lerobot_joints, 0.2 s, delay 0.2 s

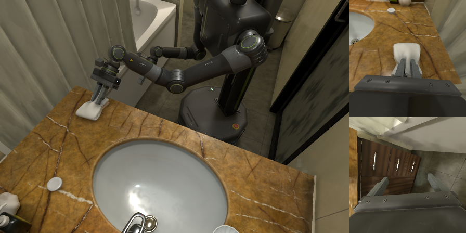R joints -5 1 112 34 -62 27, 493 -150 569, 67 47 -57, -19 -63 -75, 110. L joints 59 -11 69 -44 -91 -135, 741 139 828, 63 51 -59, 63 -78 -1, 15. Torso joints 473. Camera 679 778 1527, -25 -53 -81, -93 37 4
{"right_j1.pos": -5.2, "right_j2.pos": 1.4, "right_j3.pos": 112.2, "right_j4.pos": 34.4, "right_j5.pos": -61.8, "right_j6.pos": 26.5, "right_grip.pos": 100, "left_j1.pos": 58.8, "left_j2.pos": -10.9, "left_j3.pos": 69.2, "left_j4.pos": -44.4, "left_j5.pos": -90.7, "left_j6.pos": -134.9, "left_grip.pos": 14, "t1.pos": 473.1}

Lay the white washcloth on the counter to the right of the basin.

{"right_j1.pos": -5.2, "right_j2.pos": 1.4, "right_j3.pos": 112.2, "right_j4.pos": 34.4, "right_j5.pos": -61.8, "right_j6.pos": 26.5, "right_grip.pos": 100, "left_j1.pos": 60.5, "left_j2.pos": -11.1, "left_j3.pos": 65.6, "left_j4.pos": -43.9, "left_j5.pos": -89.2, "left_j6.pos": -133.2, "left_grip.pos": 10, "t1.pos": 473.0}
